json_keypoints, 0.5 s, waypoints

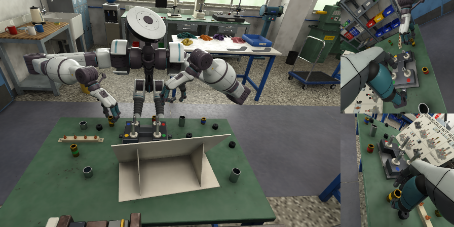R 556 -198 63, 0 0 -100, 64 77 0, 36, tips 22 30 153, 33 86 155, 9 86 154. L 591 137 194, 0 0 -100, -34 94 0, 55, tips 25 -10 149, 25 -112 152, 7 -60 121. Base. Camera 1422 32 717, -81 9 -58, 7 100 6
{"right": {"points": [556.1, -198.3, 183.1, 538.2, -219.9, 63.0, 574.3, -176.6, 63.1], "thumb": [21.7, 29.5, 153.3], "index": [33.5, 86.1, 154.7], "middle": [9.0, 86.4, 154.2]}, "left": {"points": [591.5, 137.5, 313.6, 578.1, 172.6, 193.6, 603.9, 102.1, 193.6], "thumb": [25.1, -10.2, 148.9], "index": [24.8, -111.7, 152.3], "middle": [7.2, -59.5, 120.7]}, "base": [0.0, 0.0, 0.000]}

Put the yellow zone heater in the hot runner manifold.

{"right": {"points": [556.1, -198.3, 183.0, 538.2, -220.0, 63.0, 574.4, -176.6, 63.1], "thumb": [21.5, 30.2, 153.4], "index": [33.5, 86.2, 154.7], "middle": [9.0, 86.5, 154.1]}, "left": {"points": [591.4, 137.5, 313.6, 567.0, 202.5, 193.6, 614.8, 72.0, 193.6], "thumb": [21.8, 13.6, 152.0], "index": [33.9, -130.1, 153.7], "middle": [8.9, -130.5, 154.3]}, "base": [-0.1, 0.1, 0.000]}
